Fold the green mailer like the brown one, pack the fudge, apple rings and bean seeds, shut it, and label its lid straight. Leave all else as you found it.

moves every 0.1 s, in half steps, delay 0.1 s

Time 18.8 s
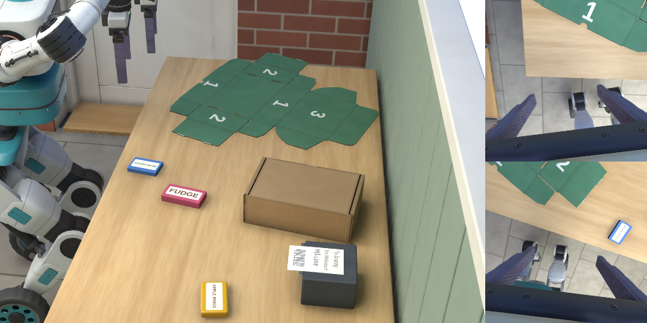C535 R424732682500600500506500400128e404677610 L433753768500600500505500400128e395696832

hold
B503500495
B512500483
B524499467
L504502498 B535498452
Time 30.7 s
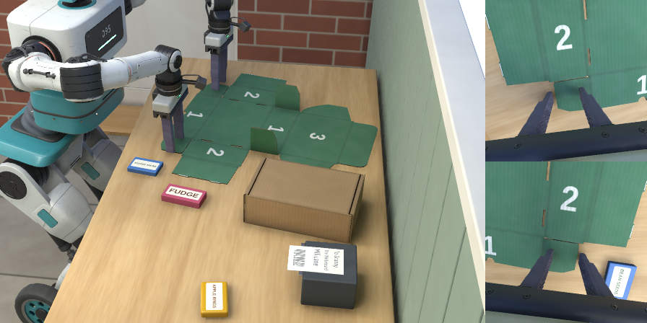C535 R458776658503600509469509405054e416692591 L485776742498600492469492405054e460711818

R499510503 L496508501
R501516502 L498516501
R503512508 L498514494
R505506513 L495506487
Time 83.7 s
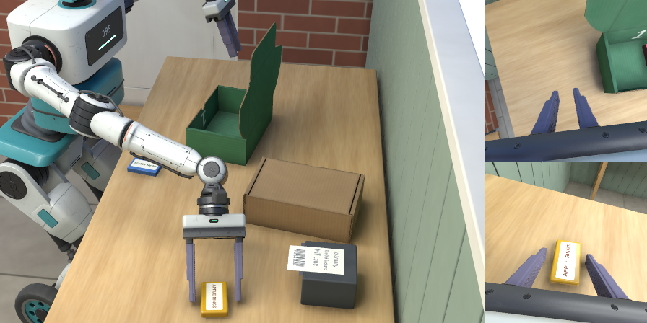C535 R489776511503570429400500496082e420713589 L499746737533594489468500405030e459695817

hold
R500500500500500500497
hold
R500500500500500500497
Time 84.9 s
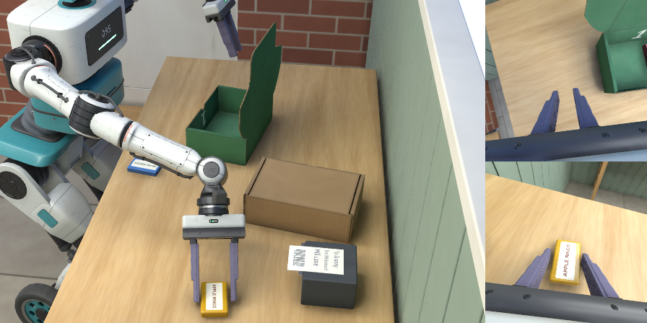C535 R489776511503570429400500496064e420713589 L499746737533594489468500405030e459695816

hold
R500500500500500500497
hold
R500500500500500500497
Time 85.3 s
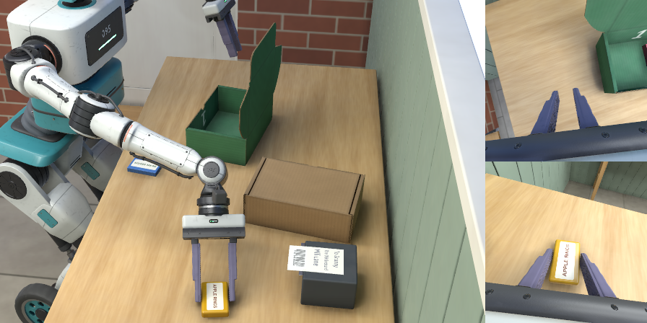C535 R489776511503570429400500496058e420713589 L499746737533594489468500405030e459695816

hold
R500500500500500500497
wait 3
R500454500
R500408500
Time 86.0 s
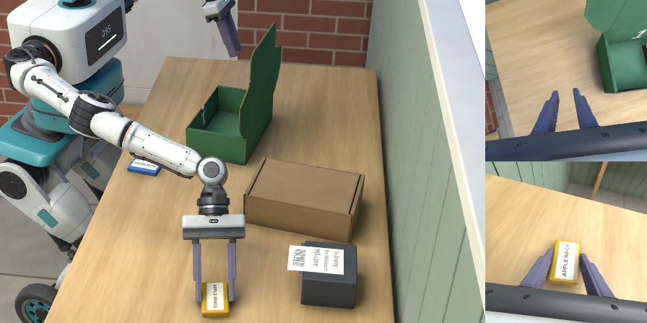C535 R489776511503570429400500496055e420713589 L499746737533594489468500405030e459695817

R498386501
R496396508500498500500
R493422534500492500500
R487448564498488501500
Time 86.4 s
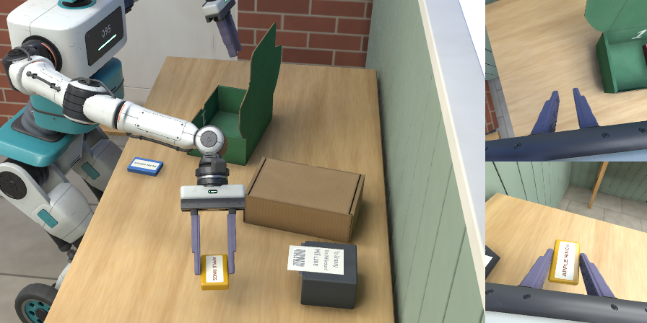C535 R489757512504570429400501496055e416702588 L499746737533594489468500405030e459695816

R482474585498486501500
R482492598500482500500
R482500604502480499500e446474481
R481502607502482499500
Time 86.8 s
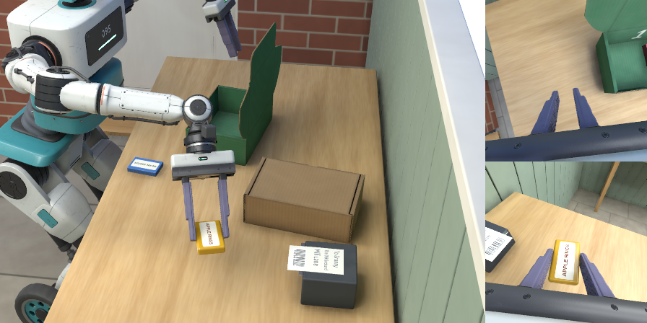C535 R486747530512569429401501483055e402693581 L499746737533594489468500405030e459695816

R479504607501482502500
R479504607501480502500
R481502607503480501500
R481502607502482499500
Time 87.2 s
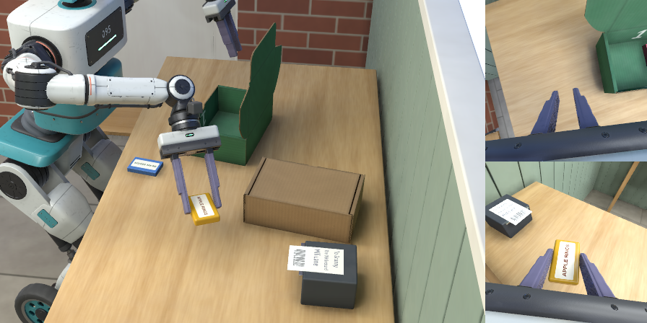C535 R482747550522569431404501471055e394689579 L499746737533594489468500405030e459695816

R481502607500482500500
R481504607501480502500e505482509
R482502609501480502500
R480502609501480502500
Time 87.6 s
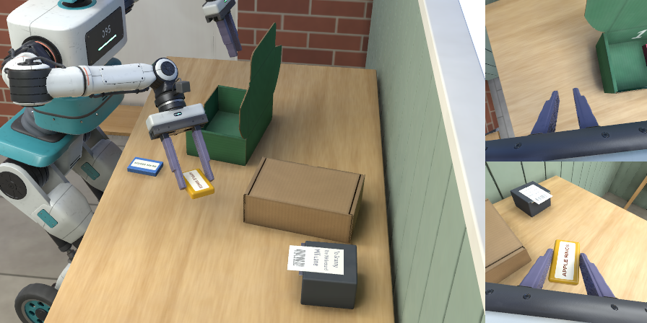C535 R477747576533569435411501455055e393687579 L499746737533594489468500405030e459695816

R480502609503480501500
R482502609503480501500
R485502610500480500500
R491502610500480500500e547472541
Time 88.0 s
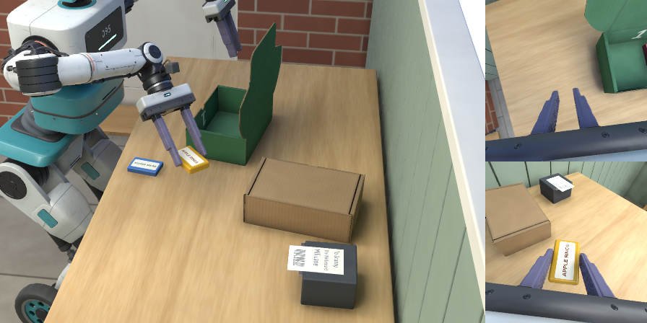C535 R473747597541569441418501443055e398683583 L499746737533594489468500405030e459695816

R500502611503480501500
R511500611503478501500
R522502609501478502500
R534502605500478500500
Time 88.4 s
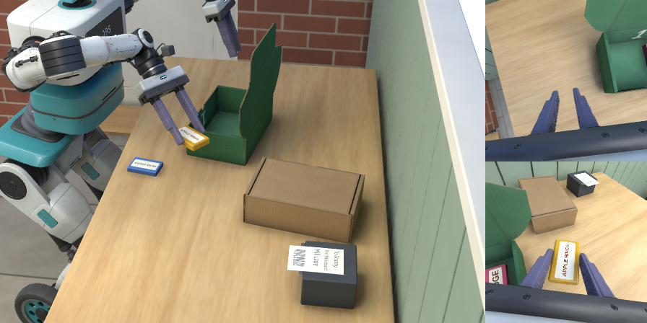C535 R472747624551569449429501430055e409678593 L499746737533594489468500405030e459695816

R544500603500478500500
R551498601502478499500e548494561
R554500597502476499500e543498561
R554500597500476500500e540502558
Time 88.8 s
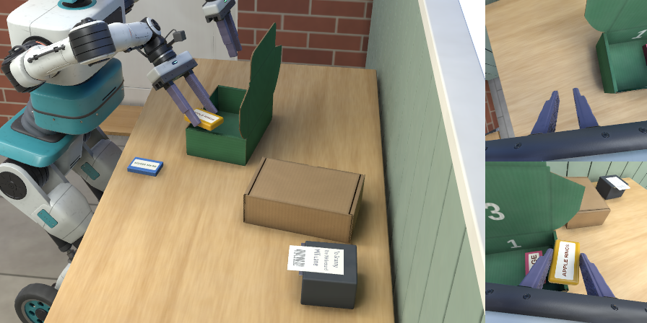C535 R481747647559569458441500419055e422676607 L499746737533594489468500405030e459695816

R554500597500478500500
R556498597502478499500
R556500597502476499500
R554506595499476498500
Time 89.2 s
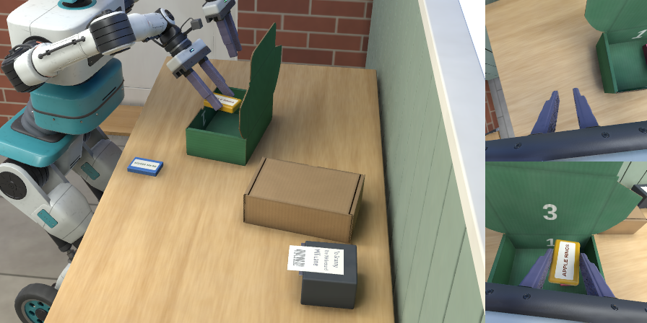C535 R493748668564569468455500411055e431677621 L499746737533594489468500405030e459695816

R542534574499482498500
R528570547502488499500
R514594521502494499500
R505602507
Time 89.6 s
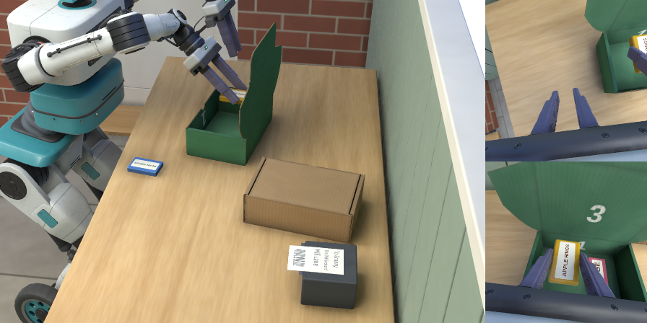C535 R503755685568569476467500405055e438684632 L499746737533594489468500405030e459695816

R502586499
R499560498500500500515
R499530498
R500510500
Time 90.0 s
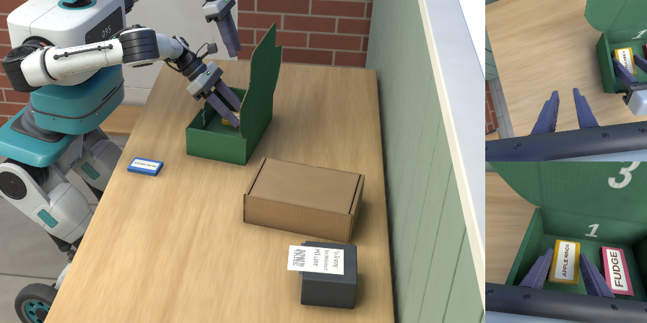C535 R503774685569569477468500405055e442693635 L499746737533594489468500405030e459695816

hold
hold
hold
hold
hold
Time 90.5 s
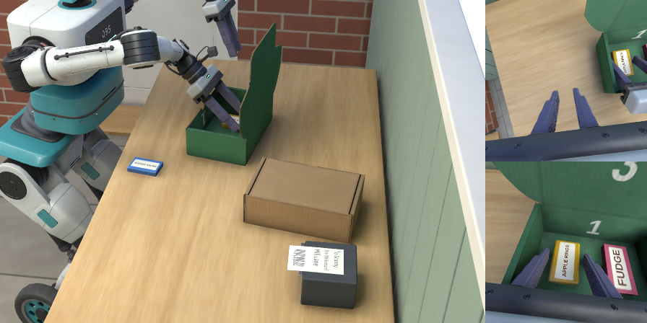C535 R503775685568569477468500405070e442694636 L499746737533594489468500405030e459695816

R499456498
R499412498
R497396499
R492402495501500502503
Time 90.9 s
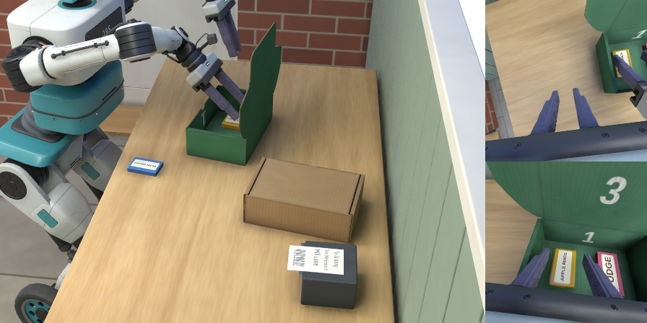C535 R503765685569569477468500405070e440689634 L499746737533594489468500405030e459695816

R470424477503500509500
R448450455507500519505
R431476438507500525500
R420496433508498529503
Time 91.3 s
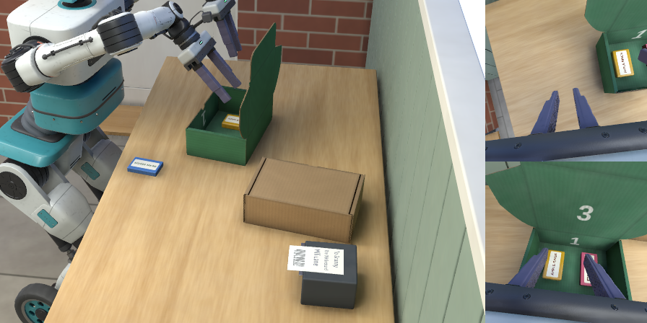C535 R495748678562576480469501405075e433679624 L499746737533594489468500405030e459695817

R418504432509498531500
R417506430509500531503
R417506430509500531500
R415504429507500531503e439512426
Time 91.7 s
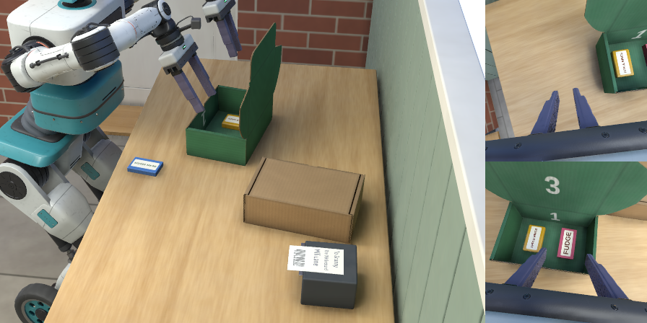C535 R477748664544589487470501405081e423680605 L499746737533594489468500405030e459695817

R415504429507500531500e435514432
R415504431510500533503e431520433
R415502431510500533500
R415502431507500531500
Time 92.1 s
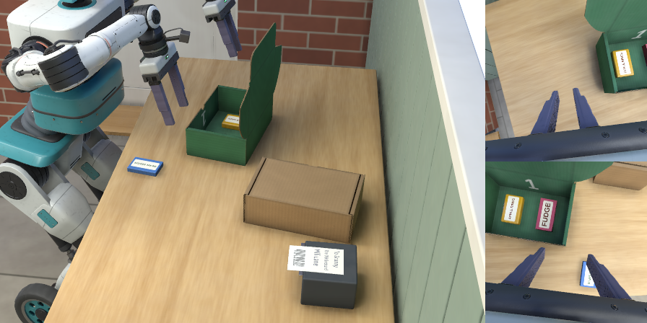C535 R459748648523597494471501404087e408683589 L499746737533594489468500405030e459695817

R418512432507500531500
R424526436508500529500
R449558459505500519500
R477582483501500508503e489534487
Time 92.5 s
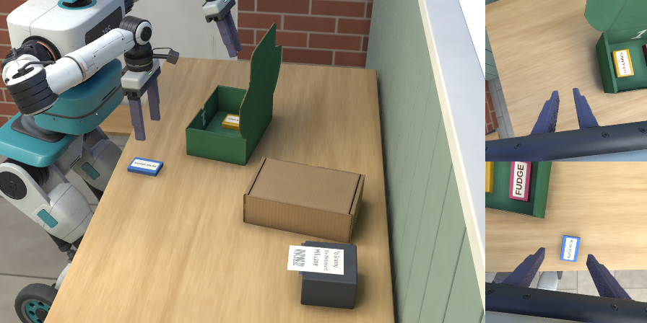C535 R442752635503600501471502404087e393691578 L499746737533594489468500405030e459695817

R494558494
R499520498
R500502500
hold
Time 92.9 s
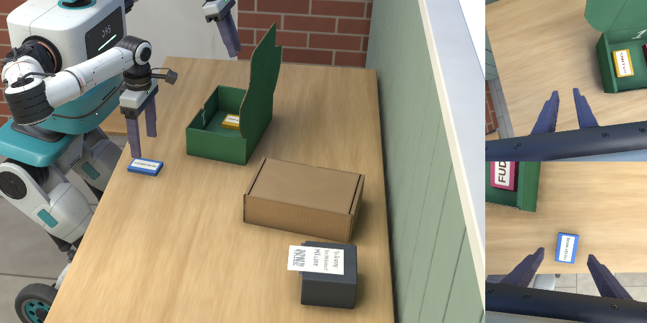C535 R440762634501600500471501404090e391696576 L499746737533594489468500405030e459695817

hold
hold
R505546502
R508588505
R506582504501500502500
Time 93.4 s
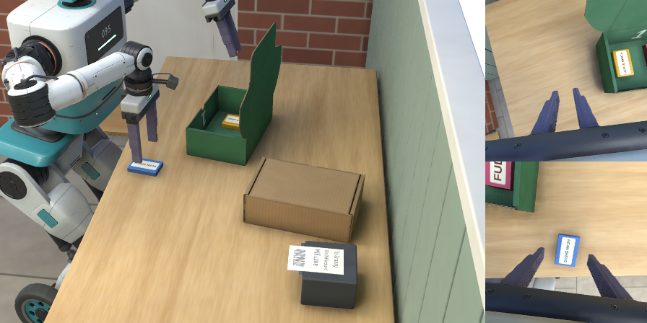C535 R441768634501600500471500404090e392698576 L499746737533594489468500405030e459695816

R501552502
R500526500
hold
hold
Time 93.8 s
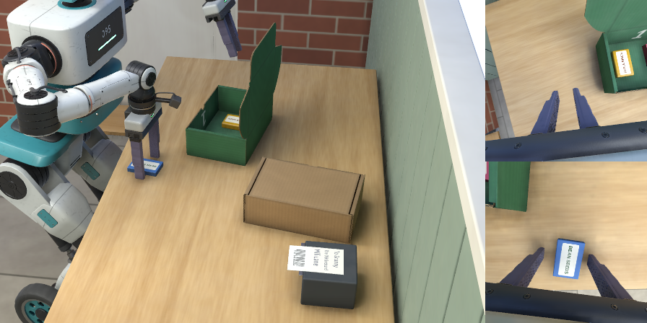C535 R441779634500600500471500404090e395703576 L499746737533594489468500405030e459695816

R500500500500500500497
hold
hold
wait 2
R500500500500500500497
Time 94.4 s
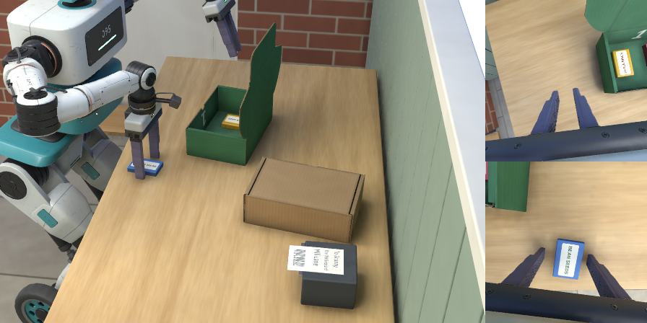C535 R441779634500600500471500404087e395703575 L499746737533594489468500405030e459695816

hold
R500500500500500500497
hold
R500500500500500500497
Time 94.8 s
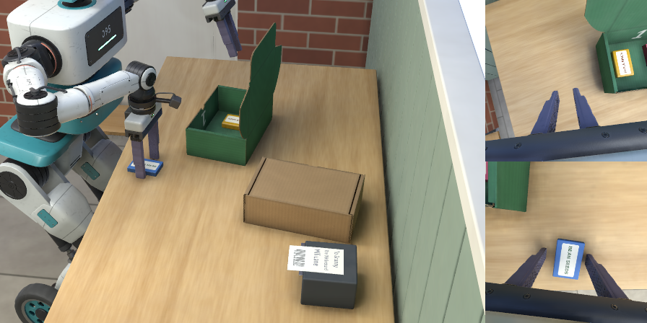C535 R441779634500600500471500404081e395703575 L499746737533594489468500405030e459695816

hold
R500500500500500500497
hold
R500500500500500500497
